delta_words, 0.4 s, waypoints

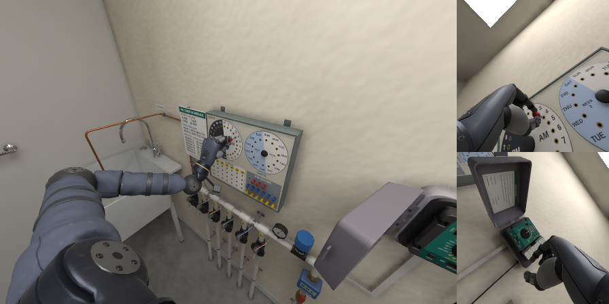R 451 468 -20, 68 32 66, -3 -88 47, 11, tips 15 28 125, 16 64 125, 6 44 75, -10 40 66, -21 39 60. L 1 278 562, 63 0 78, 0 100 0, 1, tips 15 -34 124, 16 -57 125, 6 -45 63, -10 -43 56, -22 -42 51. Base. Head 38 30. Camera 1550, 0 51 86, 100 0 0

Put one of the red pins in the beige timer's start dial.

R close 1t501500500i500500500m500500500r500500501l500501500 L right 2 away 1 close 1t501489497i502511496m500500500r500500500l500500500 B500500500
